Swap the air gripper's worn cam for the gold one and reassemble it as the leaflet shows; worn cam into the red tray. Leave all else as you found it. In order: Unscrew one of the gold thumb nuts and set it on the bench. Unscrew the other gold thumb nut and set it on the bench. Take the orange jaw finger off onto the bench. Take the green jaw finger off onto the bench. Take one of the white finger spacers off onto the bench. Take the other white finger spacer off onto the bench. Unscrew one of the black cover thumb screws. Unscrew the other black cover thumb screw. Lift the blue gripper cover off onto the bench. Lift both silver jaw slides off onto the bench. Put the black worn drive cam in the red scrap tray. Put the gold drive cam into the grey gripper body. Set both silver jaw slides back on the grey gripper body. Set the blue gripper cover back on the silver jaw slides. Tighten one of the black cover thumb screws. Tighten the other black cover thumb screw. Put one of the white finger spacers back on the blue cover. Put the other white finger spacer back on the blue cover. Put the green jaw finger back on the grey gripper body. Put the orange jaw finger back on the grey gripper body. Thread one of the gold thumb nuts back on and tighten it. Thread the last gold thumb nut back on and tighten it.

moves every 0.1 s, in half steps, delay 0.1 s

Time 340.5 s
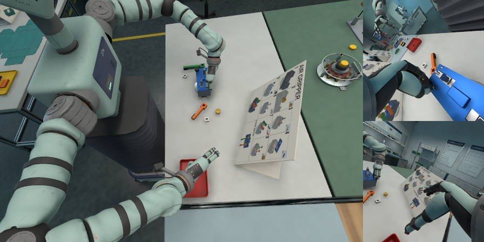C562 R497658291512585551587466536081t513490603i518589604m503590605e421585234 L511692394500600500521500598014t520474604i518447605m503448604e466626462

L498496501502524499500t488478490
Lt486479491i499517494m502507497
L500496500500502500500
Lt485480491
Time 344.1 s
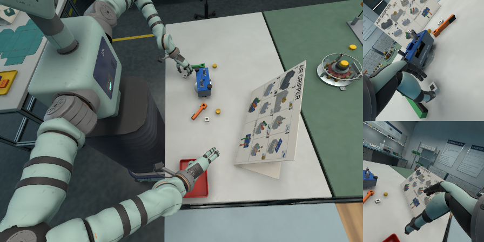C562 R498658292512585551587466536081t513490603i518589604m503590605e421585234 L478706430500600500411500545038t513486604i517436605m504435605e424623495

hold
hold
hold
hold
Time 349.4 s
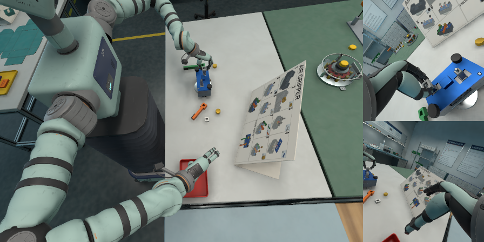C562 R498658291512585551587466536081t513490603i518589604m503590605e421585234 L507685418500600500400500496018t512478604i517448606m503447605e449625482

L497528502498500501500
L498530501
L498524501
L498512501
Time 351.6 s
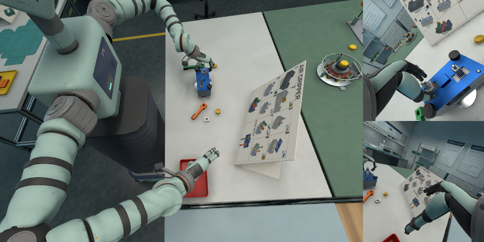C562 R498658291512585551587466536081t513490603i518589604m503590605e421585234 L507687418500600499400500496039t512487604i517435606m503435605e449627482

L499430471
L498464435
L498498408
L500524400
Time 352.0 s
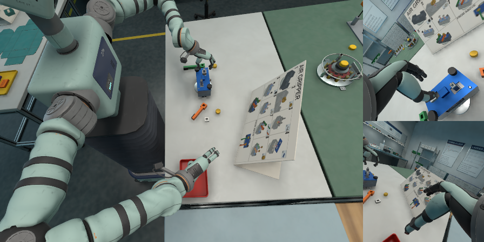C562 R497658292512585551587466536081t513490603i518589604m503590605e421585234 L506676408500600499400500496039t512487604i517435606m503435605e455622478

L499534398
L495536400502502499500
L497536402
L497536402e530534408
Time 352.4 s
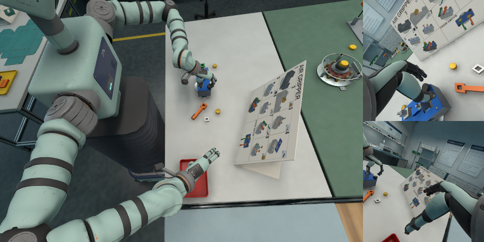C562 R498658291512585551587466536081t513490603i518589604m503590605e421585234 L507684385500600501400500496039t512487604i517435606m503435605e466631459

L498536404e522530406
L497540406e513532408
L498550421e502534420
L497564443e493536439
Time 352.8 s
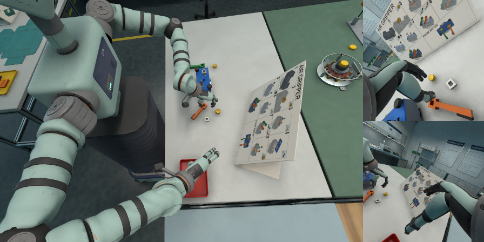C562 R498658291512585551587466536081t513490603i518589604m503590605e421585234 L506694363500600501400500496039t512487604i517435606m503435605e471639438

L497562468e488530459
L499550488e489522478
L499532498499502498500
L498514504
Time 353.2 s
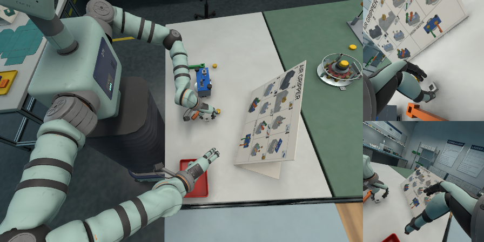C562 R498658291512585551587466536081t513490603i518589604m503590605e421585234 L506707356500600501400500496039t512487604i517435606m503435605e469645428

hold
hold
L498496501
L498500501t501495500i500506499m500505500
L497508502498502501500
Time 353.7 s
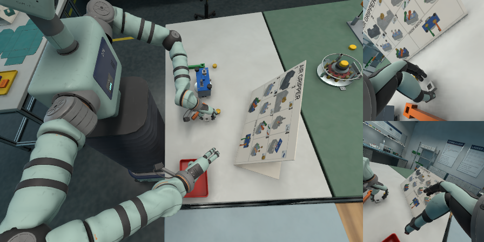C562 R498658291512585551587466536081t513490603i518589604m503590605e421585234 L506708356500600501400500497038t512486604i517435606m503436605e469646427

L497514502t500495500i500506500m500505500
L497512502t500496500i500504500m500505500
L497506502t500496500i500504500m500505500
L498502501t500496500i500505500m500505500
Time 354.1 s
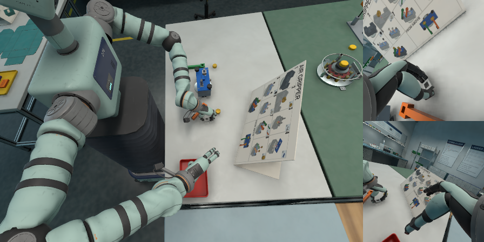C562 R498658291512585551587466536081t513490603i518589604m503590605e421585234 L506711356500600500400500498026t513481604i517442605m503442605e468647427

Lt500496500i500505500m500505500
Lt500496500i500505500m500505500
Lt500499500i500501500m500501500
Lt500494498i500503499m500501499
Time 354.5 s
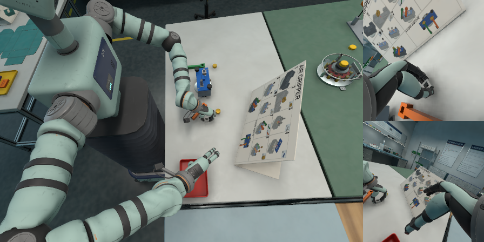C562 R498658291512585551587466536081t513490603i518589604m503590605e421585234 L506711356500600500400500498019t513479605i517447606m503447606e468648427

Lt501489497i500505498m500502498
Lt501488497i500506498
L498486501i500507498m500504499
L497468502
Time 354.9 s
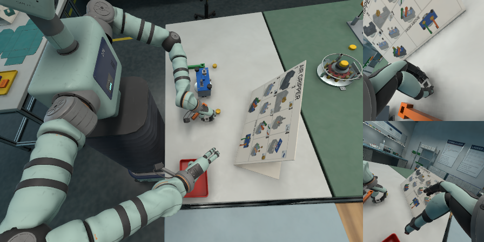C562 R498658291512585551587466536081t513490603i518589604m503590605e421585234 L506711356500600500400500498018t513477604i518447605m503446605e468648427

L497450507
L496438515e512472521
L494436533e512468538
L493442559
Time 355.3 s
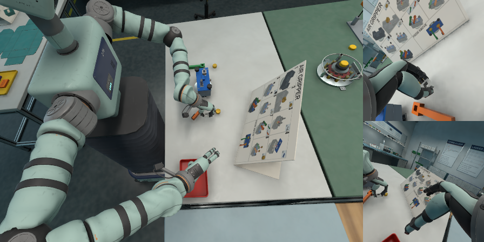C562 R498658291512585551587466536081t513490603i518589604m503590605e421585234 L506700358500600500400500498018t513477604i518447605m503447605e470644430

L491448577
L489454589500498500500
L488458594
L488458594e480460585
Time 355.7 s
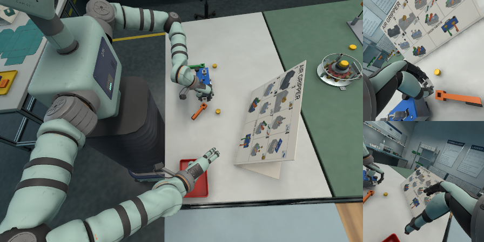C562 R498658291512585551587466536081t513490603i518589604m503590605e421585234 L504689376500600499400500498018t513477604i518447605m503447605e469638447

L489458591e475456582
L488462587501498502500e467460578
L490472573e468468559
L495490548
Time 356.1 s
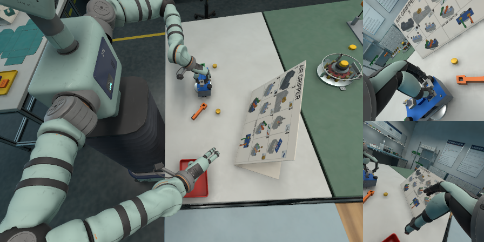C562 R498658291512585551587466536081t513490603i518589604m503590605e421585234 L502681395500600499400500497018t513477604i518447605m503447605e463629466

L497500527
L498500511
L497498502502500499500
hold
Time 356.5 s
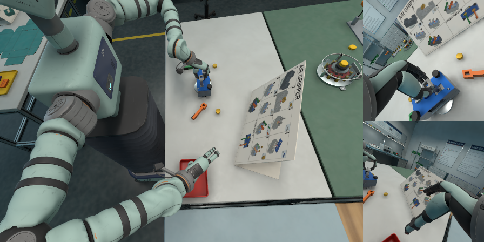C562 R498658291512585551587466536081t513490603i518589604m503590605e421585234 L502681400500600500400500497018t513477604i518447605m503447605e460627471

L498498501
hold
L498500501502502499500
L500508500
L500516500
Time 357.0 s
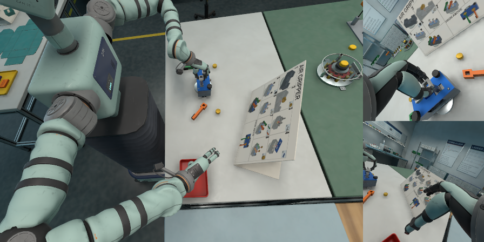C562 R498658291512585551587466536081t513490603i518589604m503590605e421585234 L502681400500600501400500497018t513477604i518447605m503447605e460627471

L498518501
L498512504
L497506502
hold
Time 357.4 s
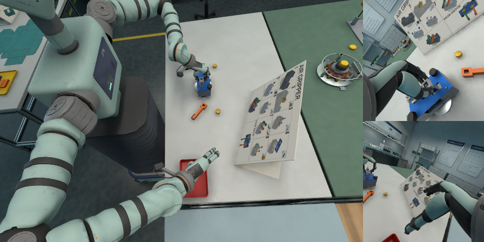C562 R498658291512585551587466536081t513490603i518589604m503590605e421585234 L502685400500600501400500498018t513477604i518447605m503447605e459629471

hold
hold
L498514501
L498528501
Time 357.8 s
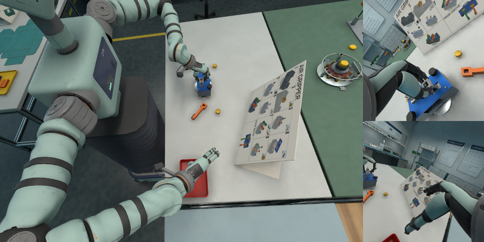C562 R498658291512585551587466536081t513490603i518589604m503590605e421585234 L502686400501600501400501498018t513477604i518447605m503447605e459630470

L498530501
L497524502
L497512502
hold
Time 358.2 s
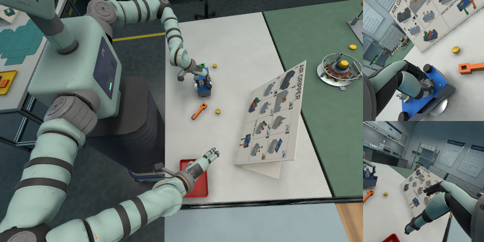C562 R498658291512585551587466536081t513490603i518589604m503590605e421585234 L502692400500600501400500498018t513477604i518447605m503447605e458634470

hold
Lt500495499i500504499m500502499
Lt500501500i500501500m500501500
Li500499500m500499500
Lt500501500i500498500m500498500
Lt500502500i500497500m500497500
Lt500503500i500497500m500497500
Lt500508500i500491500m500491500
Lt500508500i500490500m500490500
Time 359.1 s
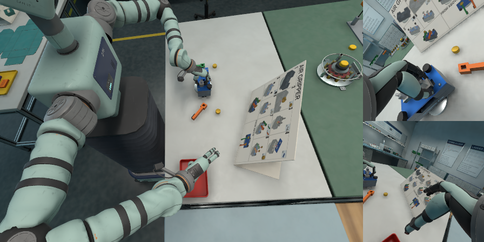C562 R498658291512585551587466536081t513490603i518589604m503590605e421585234 L502692400501600501400501498024t513480604i518444605m503444605e458634470

hold
hold
Li500498500
Li500498500
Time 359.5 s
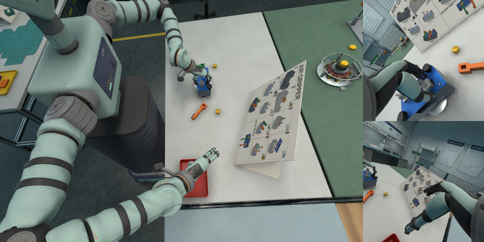C562 R498658291512585551587466536081t513490603i518589604m503590605e421585234 L502692400501600501400501498041t513488604i518435605m503434606e458634470

L498486501
L498466501i500498500
L499450513500510500500i500499500
L501442529500528500500i500501500
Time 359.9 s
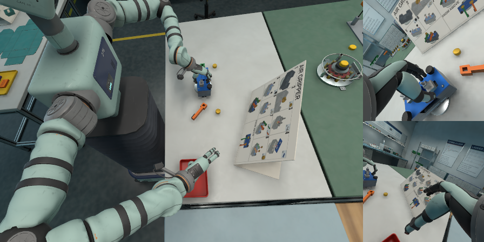C562 R498658291512585551587466536081t513490603i518589604m503590605e421585234 L502688400501600501400501499042t513488604i518433605m503434606e458632470

L500452552498548501500i500501500e457430564
L500474576498568501500
L500486583498578501500
L501490578498572501500e450428540
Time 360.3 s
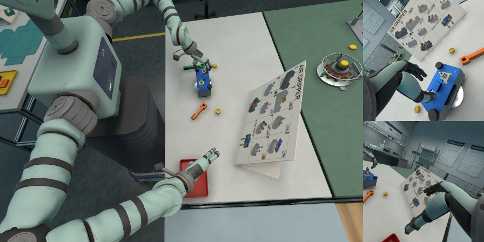C562 R497658291512585551587466536081t513490603i518589604m503590605e421585234 L502680412500600501408500540042t513488604i518433605m503434606e449618483

L504492571500566500500e469436522
L505492565500562500500e476460515
L506492564500558500500e475500513
L504494564500560500500e478528511
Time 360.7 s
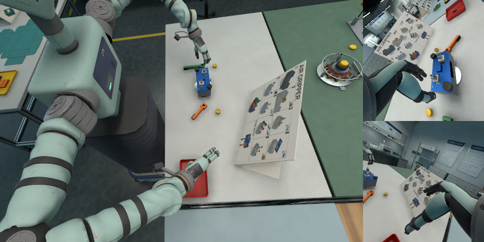C562 R498658291512585551587466536081t513490603i518589604m503590605e421585234 L504678428500600501438499579042t513488604i518433605m503434606e440606490

L499504572498570501500e494536502
L501516578498576501500e511538492
L501544560497562500500e523548484
L501576536500538500500e527554479
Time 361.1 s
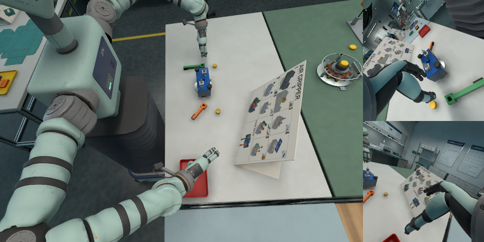C562 R497658292512585551587466536081t513490603i518589604m503590605e422585234 L505681444501600500486500599042t513488604i518433605m503434606e439613491

L499592516503518500500e523556477
L497590502e517554478
L497570500
L497548500
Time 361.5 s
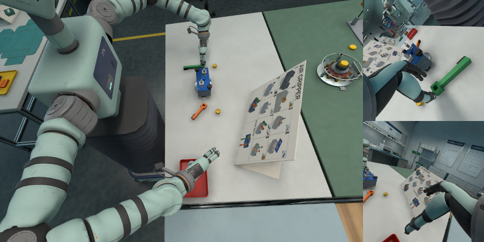C562 R498658292512585551587466536081t513490603i518589604m503590605e421585234 L505701447500600500498500600042t513488604i518433605m503434606e443625486

L497522500
L497504500
L497498500
hold
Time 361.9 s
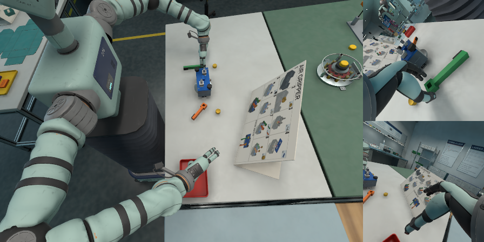C562 R498658292512585551587466536081t513490603i518589604m503590605e421585234 L505706447500600500498500600042t513488604i518433605m503434606e444629484

Lt500498500i500502500m500503500
L499506498t500495500i500505500m500505500
L498516497t500495500i500505500m500506500
L496518498t500495500i500505500m500506500
L497516500t500496500i500505500m500506500
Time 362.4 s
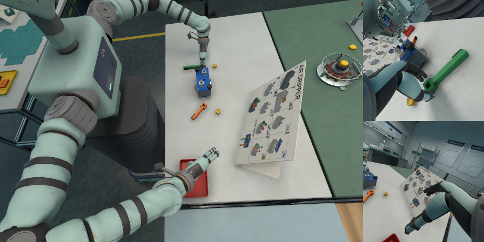C562 R498658292512585551587466536081t513490603i518589604m503590605e421585234 L505708447500600500498500600034t513485604i518437605m503438606e444631484

L498510501t500496500i500505500m500506500
Lt500496500i500505500m500506500
Lt500496500i500506500m500506500
Lt500501500i500506500m500500499
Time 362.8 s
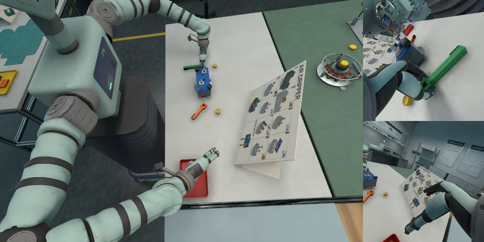C562 R498658292512585551587466536081t513490603i518589604m503590605e421585234 L504711447500600500498500600024t513481605i518443605m503445606e444633483

Lt500497499i500502499m500502499
Lt500489497i500504498m501504498
Lt501483496i499507497m501506498
Lt501482495i499510497m500507498
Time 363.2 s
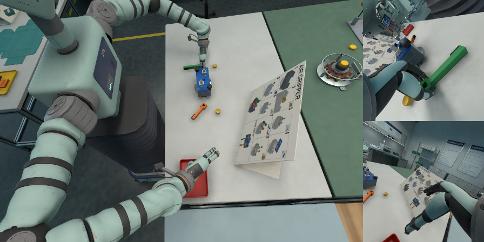C562 R498658292512585551587466536081t513490603i518589604m503590605e421585234 L504711447500600500498500600023t513481604i518446605m503446605e444633483

L497496500
L497494500
L497478500m501507497
L498458501
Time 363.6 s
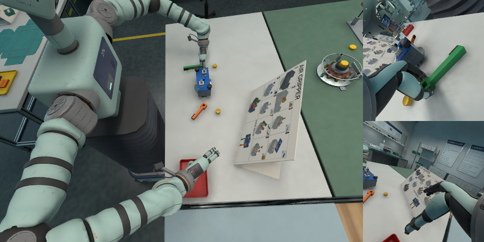C562 R498658292512585551587466536081t513490603i518589604m503590605e421585234 L504710447500600500498500600021t513479604i517446605m503446606e444632483

L498436501
L498420497e496450518
L499414481
L499418461500500503500
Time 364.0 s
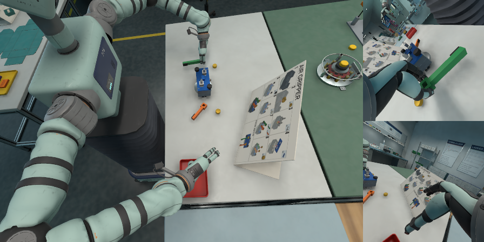C562 R498658292512585551587466536081t513490603i518589604m503590605e421585234 L504698447500600500498500600021t513480604i517446605m504446605e443624487

L503432439498500504500
L504448419499500506500
L504460412499500506500
L503468414498498504500e540488474
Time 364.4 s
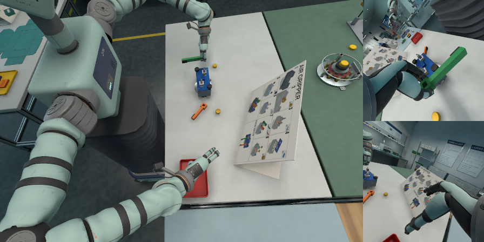C562 R497658292512585551587466536081t513490603i518589604m503590605e421585234 L505683434498600501498499600021t513480604i517446605m504446605e446617486

L503484434498498504500
L499498461
L497502482
hold
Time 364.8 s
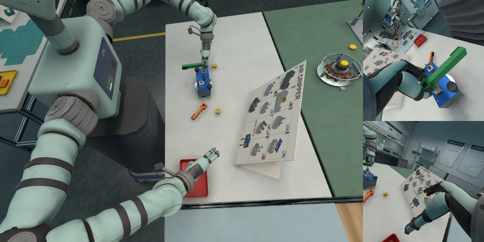C562 R498658291512585551587466536081t513490603i518589604m503590605e421585234 L506680419495600500497500600021t513480604i517446605m504446605e452616482

hold
hold
L498498501500502500500
L497500500497504500500
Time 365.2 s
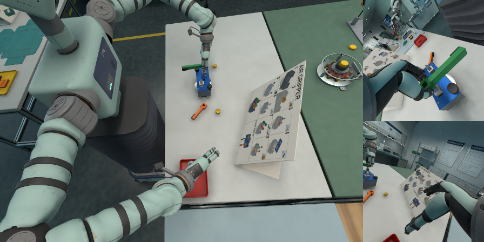C562 R497658292512585551587466536081t513490603i518589604m503590605e421585234 L506680418495600500497500600021t513480604i517446605m504446605e452616481

L499508498497504500500
L498514501499504498500
L498516501
L497514500
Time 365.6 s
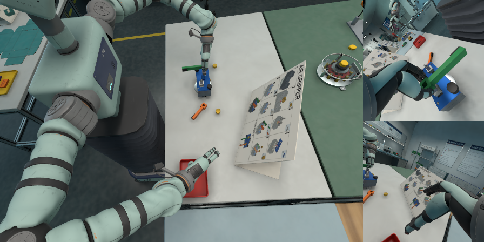C562 R498658291512585551587466536081t513490603i518589604m503590605e421585234 L506682418496600498500502600021t513480604i517446605m504446605e453618481

hold
L498500501
hold
hold
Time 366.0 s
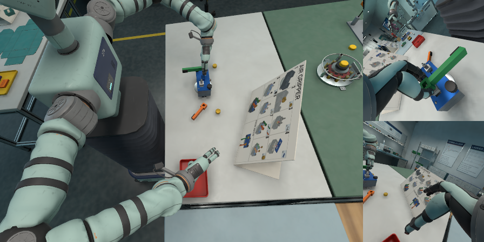C562 R498658292512585551587466536081t513490603i518589604m503590605e421585234 L506685418496600498500502600021t513480604i517446605m504446605e453620480

L498506501
L498516501
L498516501
L498510501
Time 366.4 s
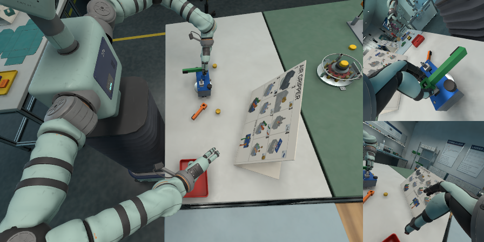C562 R498658291512585551587466536081t513490603i518589604m503590605e421585234 L506687418496600498500502600021t513480604i517446605m504446605e453621480

L496504501
L496500501
hold
L498498501
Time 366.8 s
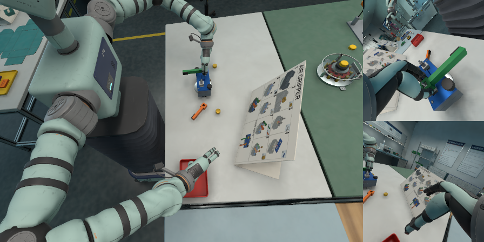C562 R498658291512585551587466536081t513490603i518589604m503590605e421585234 L506688418496600498500502600021t513480604i517446605m504446605e453622480

Lt501488497i500507498m500506498
Lt500496499i500502499m500502499
Lt500501500i500499500m500499500
Lt500501500i500499500m500499500
Lt500501500i500498500m500498500
Lt500502500i500498500m500498500
Lt500505500i500493500m500493500
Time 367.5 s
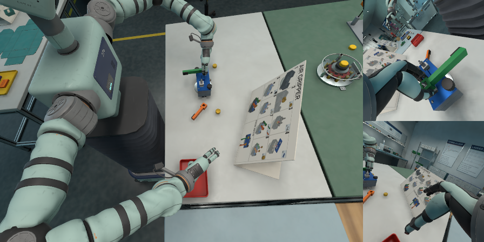C562 R498658291512585551587466536081t513490603i518589604m503590605e421585234 L506689418496600498500502600025t513482604i518444605m504444605e453622480

Lt500508500i500490500m500489500
Lt500505500m500491500
hold
hold
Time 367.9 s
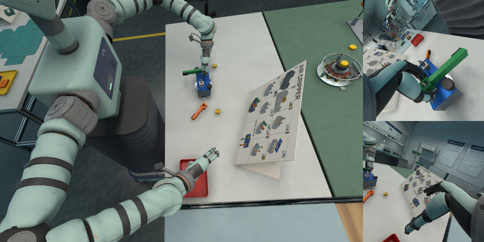C562 R498658292512585551587466536081t513490603i518589604m503590605e421585234 L506689418496600498500502600041t513488604i518435605m504434606e453622480

hold
L498494501
L498478501
L498460497500498500500
L495454476500486500500
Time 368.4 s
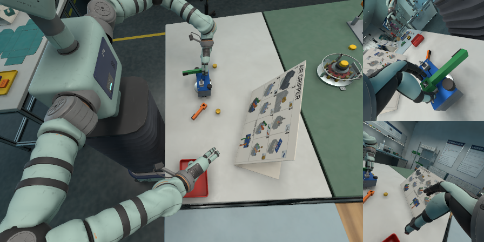C562 R498658292512585551587466536081t513490603i518589604m503590605e421585234 L506687418496600498500502600043t513488604i518433605m503433606e453621480

L494456453500472500500
L493472429502454499500
L492486410503442498500
L490492399502438496500
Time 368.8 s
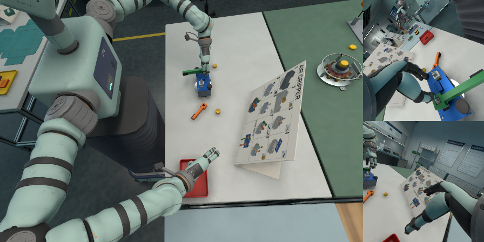C562 R497658292512585551587466536081t513490603i518589604m503590605e421585234 L505679408496600499479500598043t513488604i518433605m504433606e454615480

L487494399502440496500
L489506402500442497500
L492522410500444497500
L495550435500458497500
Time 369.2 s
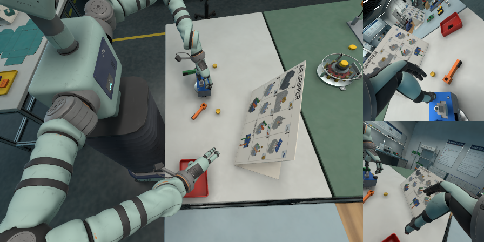C562 R498658291512585551587466536081t513490603i518589604m503590605e421585234 L503679386499600500438499578043t513488604i518433605m504433606e464613470

L496576463499476496500
L496588488499488498500
L497588500e489560481
L497570502
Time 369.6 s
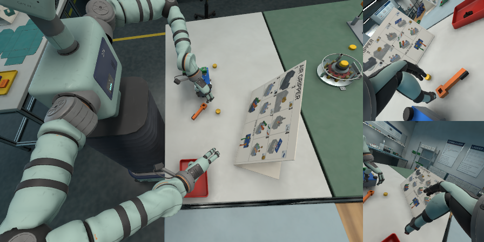C562 R498658291512585551587466536081t513490603i518589604m503590605e421585234 L503694376500600500422500563043t513488604i518433605m504433606e467629460

L498546504
L498524504
hold
L498498501
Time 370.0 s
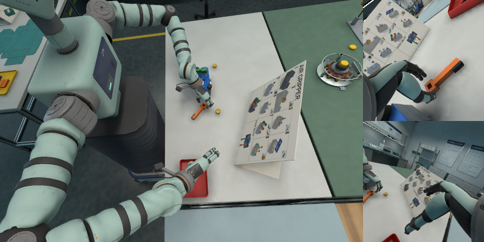C562 R498658291512585551587466536081t513490603i518589604m503590605e421585234 L503706376500600500422500563043t513488604i518433605m504433606e465636458

hold
Lt500497500i500502500m500503500
L498506501t500495500i500505500m500505500
L501516502t500495500m500505500
L500520503t500496500i500505500m500506500
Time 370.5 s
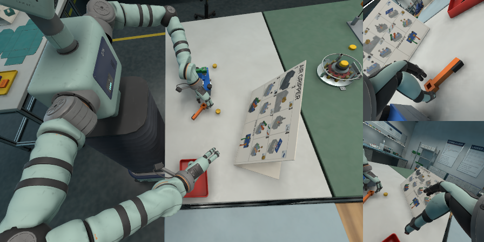C562 R498658291512585551587466536081t513490603i518589604m503590605e421585234 L503707376500600500422500563038t513486604i518435605m504435606e465637458

L500518503t500496500i500505500m500506500
L498510501t500496500i500505500m500506500
Li500505500m500506500
Lt500496500i500505500m500506500
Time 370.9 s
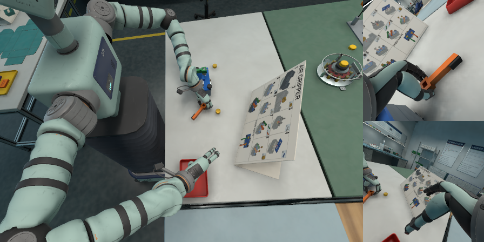C562 R498658291512585551587466536081t513490603i518589604m503590605e421585234 L503711376500600500422500563027t513481604i518442605m504443606e464639457

Lt500501500i500505500m500501499
Li500503500
Lt500493499i500503499m500503499
Lt501485497i500506498m500506499
